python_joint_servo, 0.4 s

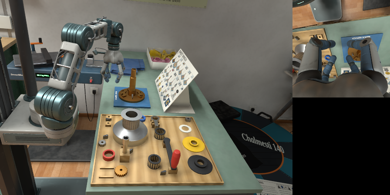R joints 58 -126 30 71 16 82 14, 339 248 1024, 1 -7 -100, 79 62 -3, 54, tips 0 -37 158, 36 0 158, 0 36 157, -36 0 158. Torso joints 582. Base. Camera 374 -851 1550, 13 86 -50, 99 -9 10
arm.servo_j([1.010, -2.193, 0.527, 1.231, 0.278, 1.438, 0.240])
arm.gripper.move(0.054)
arm.move_thumb(0.000, -0.037, 0.158)
arm.move_index(0.036, 0.000, 0.158)
arm.move_middle(0.000, 0.036, 0.157)
arm.move_ring(-0.036, 0.000, 0.158)
torso.move(0.582)
base.move(0.000, 0.000, 0.000)

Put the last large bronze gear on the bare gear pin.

arm.servo_j([1.110, -2.136, 0.169, 1.731, 0.110, 1.287, 0.297])
arm.move_index(0.037, 0.000, 0.158)
